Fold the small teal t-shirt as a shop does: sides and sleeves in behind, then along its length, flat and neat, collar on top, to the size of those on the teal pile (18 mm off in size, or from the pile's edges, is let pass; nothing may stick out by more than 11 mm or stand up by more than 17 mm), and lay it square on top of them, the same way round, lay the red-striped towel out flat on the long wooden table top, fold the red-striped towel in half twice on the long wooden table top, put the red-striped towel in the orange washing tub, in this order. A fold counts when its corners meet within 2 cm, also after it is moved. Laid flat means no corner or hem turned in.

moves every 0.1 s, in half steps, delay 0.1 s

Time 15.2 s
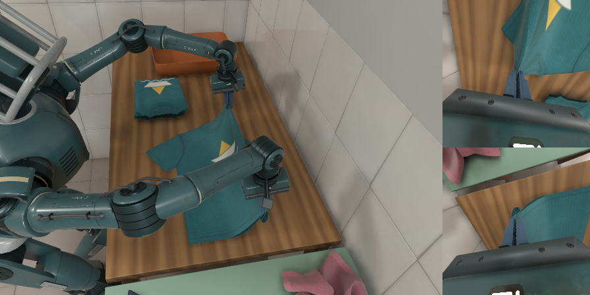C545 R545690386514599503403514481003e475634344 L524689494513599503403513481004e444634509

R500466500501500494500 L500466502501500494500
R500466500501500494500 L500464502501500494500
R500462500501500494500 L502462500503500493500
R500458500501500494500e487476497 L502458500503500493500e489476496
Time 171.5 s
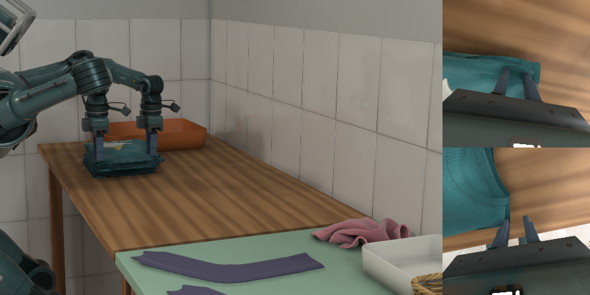C512 R415621784500600500534500406029e425550712 L451623816500600500534500406029e391558860

R500522498
R500514500
hold
hold
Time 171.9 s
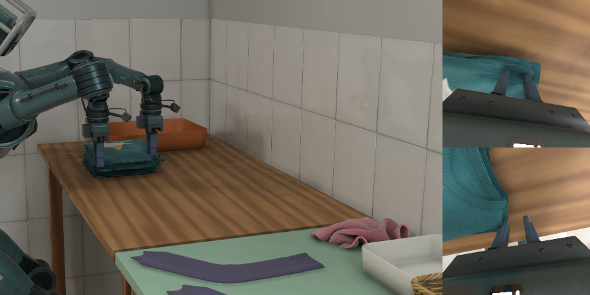C512 R415625784500600500534500406029e425552712 L451623816500600500534500406029e391558860

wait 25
R500496500e496490502
R500492502
R498492504
R494496504
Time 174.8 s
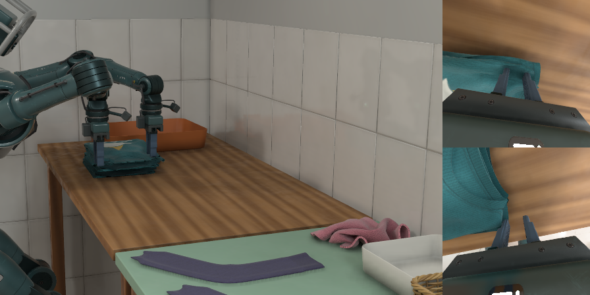C512 R415624784500600500534500406029e425551712 L451623816500600500534500406029e391558860

R494500504
R496504504
R498508502
R498508500
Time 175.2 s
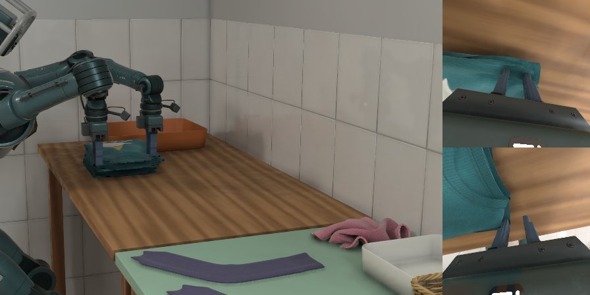C512 R414624785500600500534500406029e425551713 L451623816500600500534500406029e391558860

R500506500
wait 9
R500502500
hold
hold
hold
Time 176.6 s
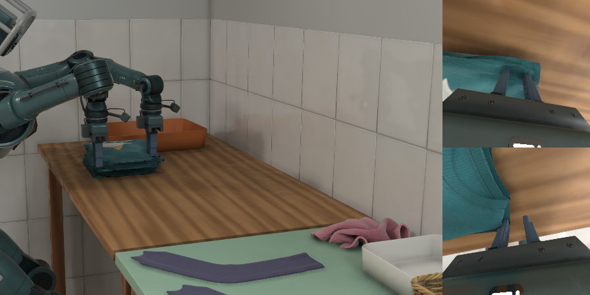C512 R414625785500600500534500406029e426551713 L451623816500600500534500406029e391558860

R502502502
R504502502
R506502502
R506502502
R506502504
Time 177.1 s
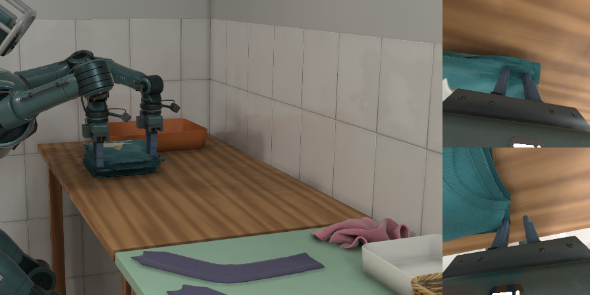C512 R414625785500600500535500406029e426551713 L451623816500600500534500406029e391558860

R506502504
R508502504
R508502502
R508502502
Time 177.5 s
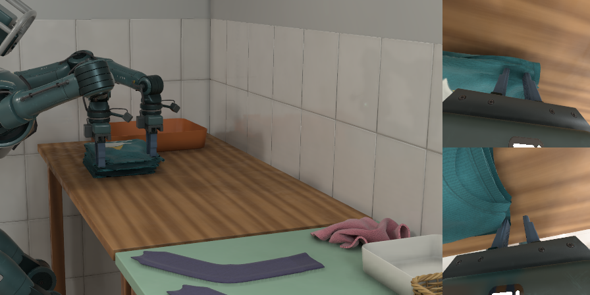C512 R416625786500600500535500406029e426551714 L451623816500600500534500406029e391558860

R506502502
R506502504
R506502504
R508502502
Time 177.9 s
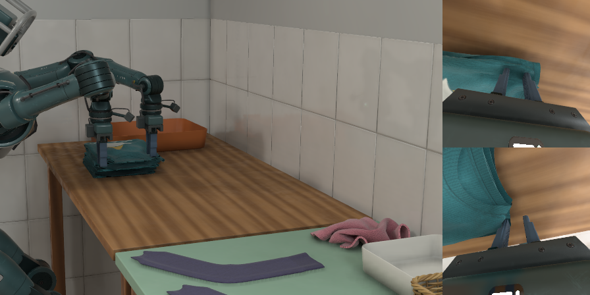C512 R417625786500600500535500406029e426552714 L451623816500600500534500406029e391558860

R506502502
hold
R502502500
hold
R502502500
hold
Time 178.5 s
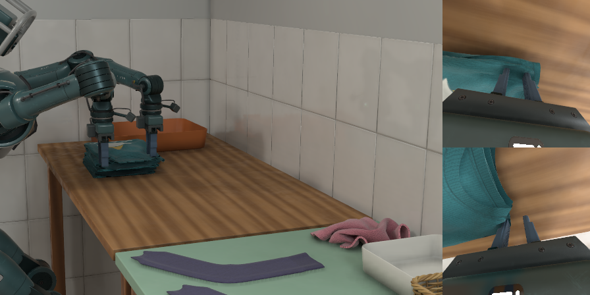C512 R418625787500600500535500406029e426552714 L451623816500600500534500406029e391558860

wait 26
R504504500
R504502502
R506502502
hold
R504504502
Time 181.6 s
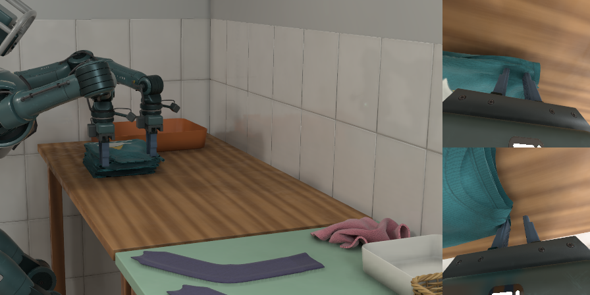C512 R418625787500600500535500406029e426552714 L451623816500600500534500406029e391558860

R504502502
hold
hold
hold
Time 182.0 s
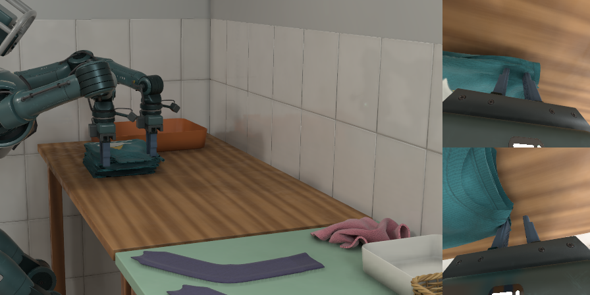C512 R419625787500600500535500406029e426552714 L451623816500600500534500406029e391558860

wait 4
R502492500 L500494500
R502480500 L500484500
R500470500 L500478500
R498468502 L500476500
R495470510 L502476500
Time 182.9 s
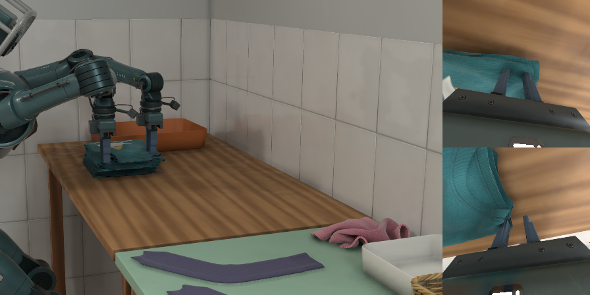C512 R419622787500600500535500406029e426551714 L451620816500600500534500406029e391557859

R489472523 L504476496
R482478535 L509480490
R480484541 L517484481
R482494539e504484544 L521490479
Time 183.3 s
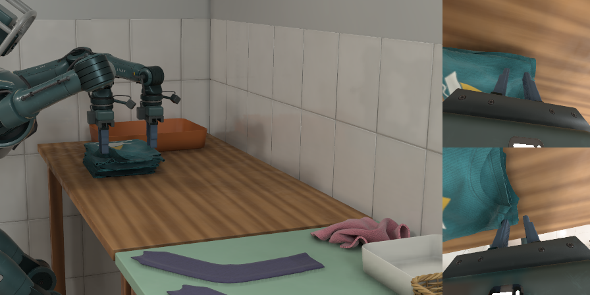C512 R417616791500600500534500406029e426548718 L452615815500600500535500406029e390556857

R484498535e502486538 L521496483
R485500529e502490532 L517500487
R489500525 L514500491
R493500514 L508500496
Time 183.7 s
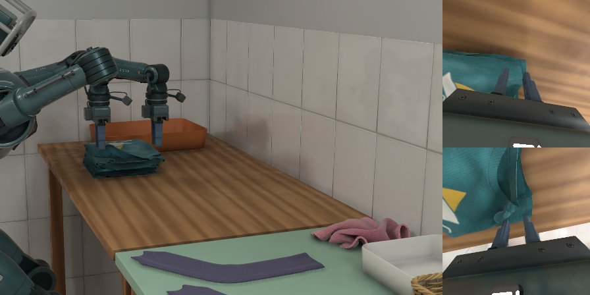C512 R413615799500600500534499406029e426545727 L456614811500600500534500406029e392558850

hold
R500500500
hold
hold
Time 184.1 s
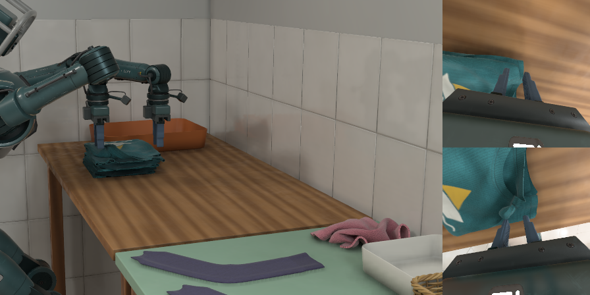C512 R412615801500600500534500406029e427545729 L457614810500600500534500406029e392559848

hold
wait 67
L500500502
R500496502 L499494512
R500490504 L497488524
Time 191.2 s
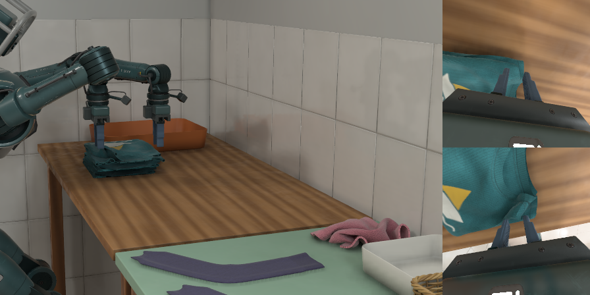C512 R413615801500600500534500406029e427545728 L457614811500600500534500406029e392559849

R500488506 L496484530
R500488506 L496484534
R502488508 L494484538
R502488510 L494484540
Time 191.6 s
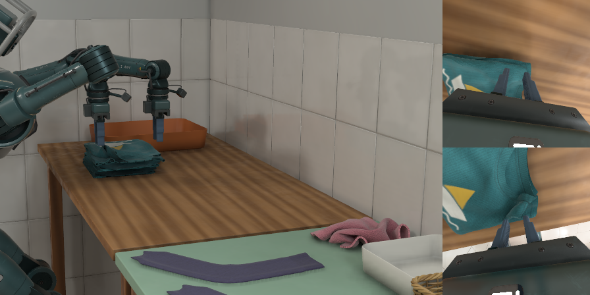C512 R413613802500600500534500406029e426544729 L456610817500600500535500406029e391556854

R504492510 L494486542
R508496510 L492488544
R513498513 L492486548
R519500519500500500496 L493486550
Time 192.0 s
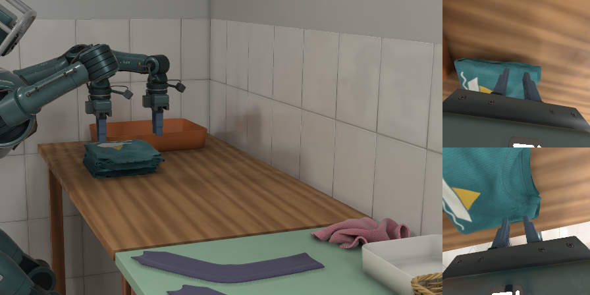C512 R414611804500600500534500406029e426543731 L455607827500600500534500406029e389554861

R525502523 L491488555
R529504525 L491490557
R531504524 L491490555
R533504524500500500497e503504520 L491492553
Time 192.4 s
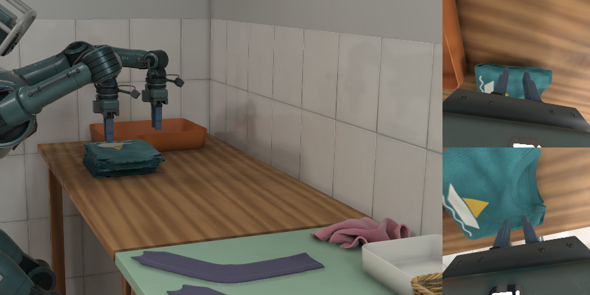C512 R419611809500600500534500406025e427545734 L453605838500600500534500406029e386552870

R529508519e503504516 L490494549
R521512513e503506512 L492498544
R516520507 L494498538
R516528503 L494500534
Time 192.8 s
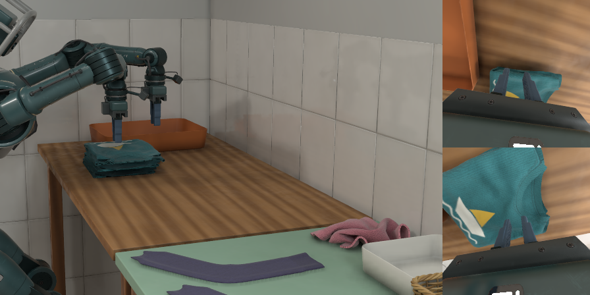C512 R425613812500600499534500406022e428546738 L451604848500600500534500406029e382551877

R514528499 L493500528
R508524494 L495500520
R499516488 L497500512
R491512484 L496500508
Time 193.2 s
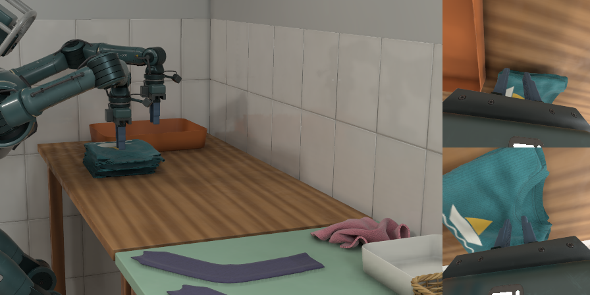C512 R427619812500600500534500406022e429549738 L450604853500600500535500406029e380551881

R487508483
R487506481
R487504481 L500500502
R485502483
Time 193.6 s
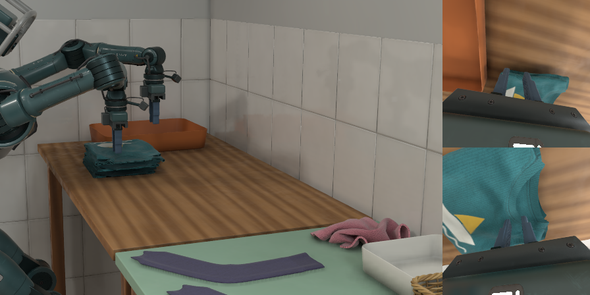C512 R425621808500600500534500406022e430550735 L450604854500600500534500406029e380551882

R485500483
R485500483
R487500485
R487502487
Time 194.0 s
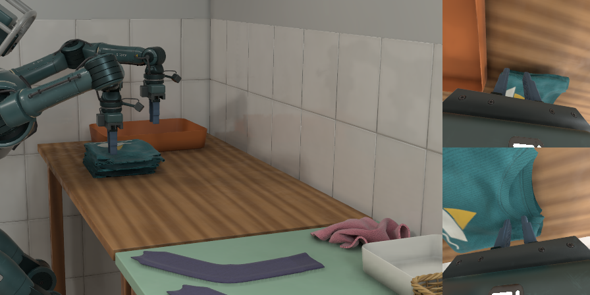C512 R421621804500600500534500406022e429549732 L450604855500600500534500406029e380551882

R485502487
R485502489e496490490
R487502489
R490502491
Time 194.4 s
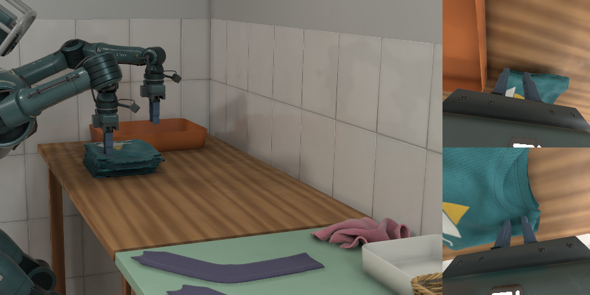C512 R419621802500600500534500406022e429548729 L450604855500600500534500406029e380551882

R490502491
R490500491 L498500502
R492500492
R492502494
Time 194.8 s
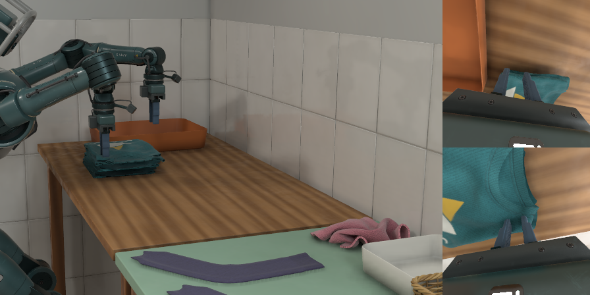C512 R416621800500600500534500406022e428548728 L449604855500600500534500406029e380551882

R492502494
R494502494
hold
hold
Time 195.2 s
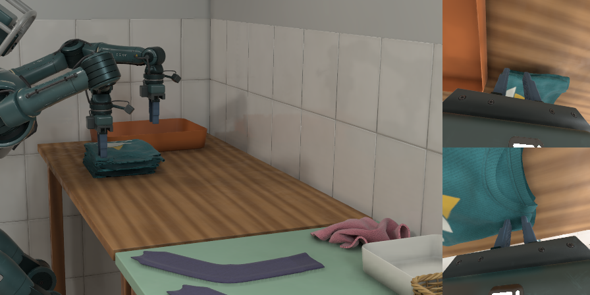C512 R415622799500600500534500406022e428548727 L449604855500600500534500406029e380551882

R498500500
hold
hold
hold
L507504486
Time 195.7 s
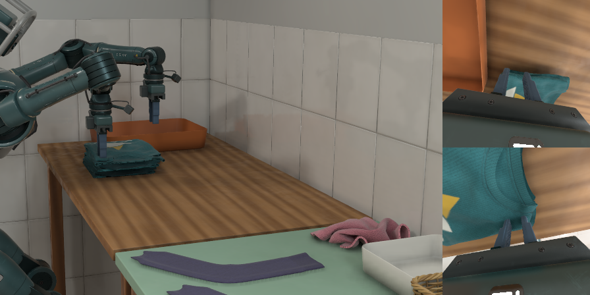C512 R415622799500600500534500406022e428548727 L449604855500600500534500406029e380551882

L512506469
L516510459
R498500500 L518510457
L518512453
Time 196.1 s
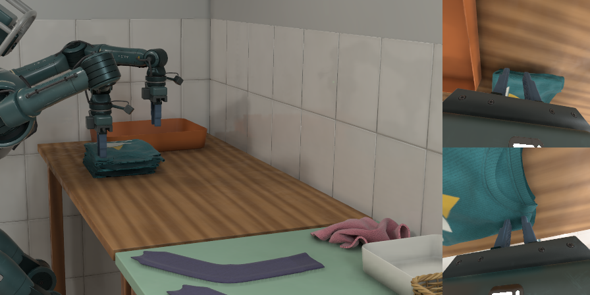C512 R415622799500600500534500406022e428548727 L452605849500600500534500406029e382552878

R498502500 L520514451
R498502500 L519516449
R498502500 L519516449
R498502500 L520518451
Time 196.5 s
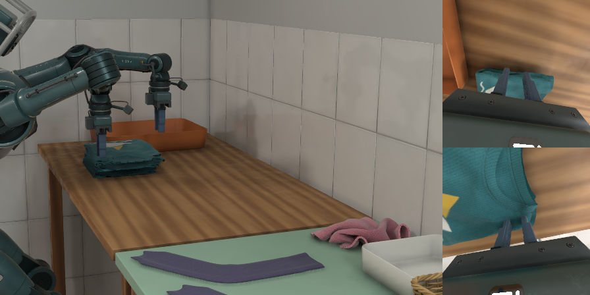C512 R414622799500600500534500406022e428548727 L456608838500600500534500406029e387554870

R498502500 L520520451
R498502500 L520522451
L520524451
R498502502 L520528453
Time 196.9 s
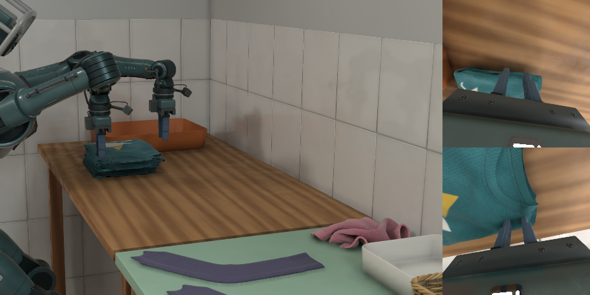C512 R414622799500600500534500406022e428548727 L460613828500600500535500406029e391559859

R498504502 L516530459
R500504500 L510528469
R500504500 L503526480
R500504500 L497524488
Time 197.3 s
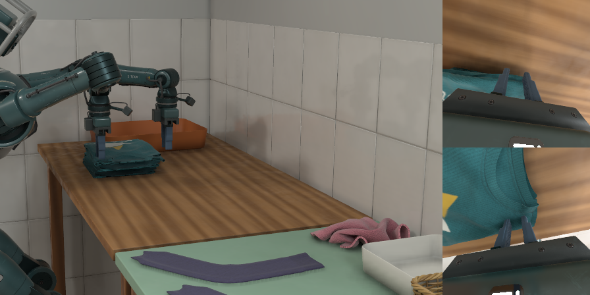C512 R414623799500600500534500406022e428548728 L463619820500600500535500406029e393564849

R500504500 L492522492
R500504500 L490514495
R500504500 L488506493
L484500493
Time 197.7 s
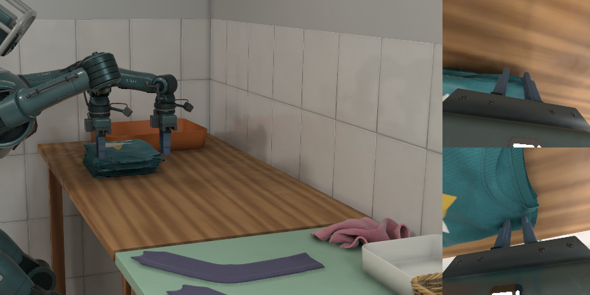C512 R414624799500600500534500406022e428549728 L461622818500600500535500406029e394565850

L482500493e493480518
R500502500 L482500495
L484500497
L488500497
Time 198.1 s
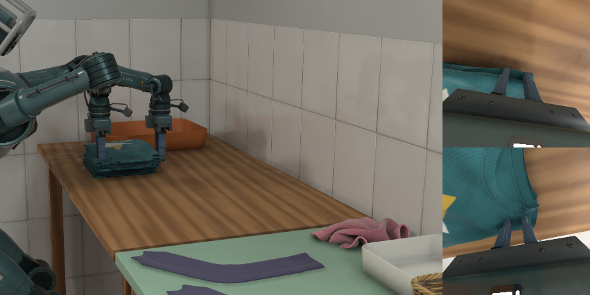C512 R414624799500600500534500406022e429548728 L458622817500600500534500406029e393562854

R500502500 L492500496
L496502498
L498504500
L500504500
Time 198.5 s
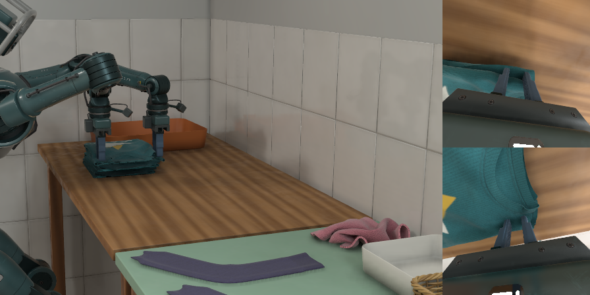C512 R414624799500600500534500406022e429549728 L456623816500600500534500406029e392561855

L500504500
hold
hold
hold
R500502500
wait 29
L500502500
hold
L500504500
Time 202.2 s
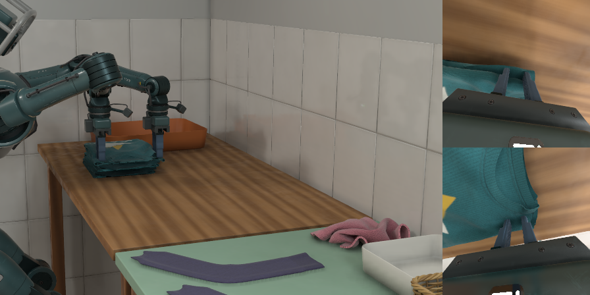C512 R414624799500600500534500406022e429549728 L456623816500600500534500406029e392561855

hold
L500504500
hold
L496502498
L494502498
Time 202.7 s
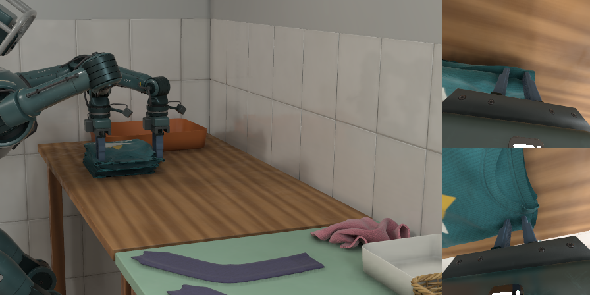C512 R414624799500600500534500406022e429549728 L456624816500600500535500406029e392562855

L492502498
L494502496
L494502496
L492502496
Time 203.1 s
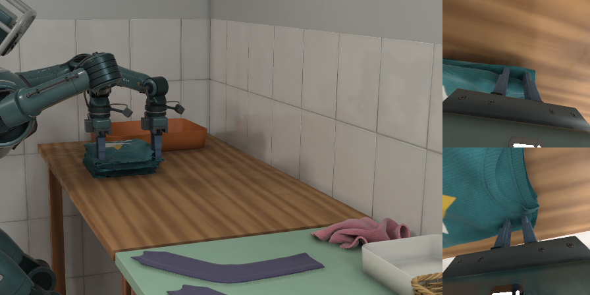C512 R414624799500600500534500406022e429549728 L455624816500600500535500406029e392561857

L492502496
L492502496
L492502496
L492502496
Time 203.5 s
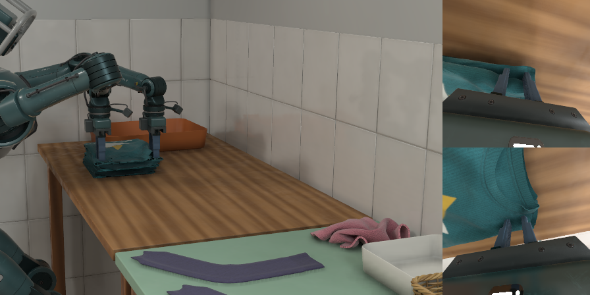C512 R414624799500600500534500406022e429549728 L453624815500600500535500406029e392560857

L492502496
L492502496
L492502496
L492502496
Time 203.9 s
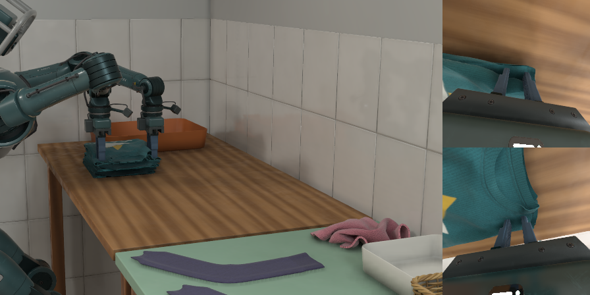C512 R414624799500600500534500406022e429549728 L452624815500600500535500406029e391559858

L492502496
L494502496
hold
hold
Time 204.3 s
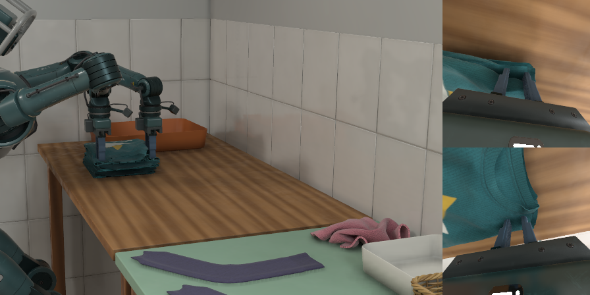C512 R414624799500600500534500406022e429549728 L451624814500600500535500406029e391559859

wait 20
L498498500
L500496500
L500492500
L500490498
L502490500
